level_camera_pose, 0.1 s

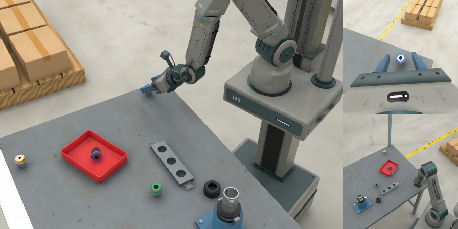R -83 1045 1319, -69 59 42, 52 0 85, 62. Base. Camera 1096, 0 67 74, 100 0 0
R479761580431559542552500585062 B500500500

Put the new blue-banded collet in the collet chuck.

R478763580431559542552500585062
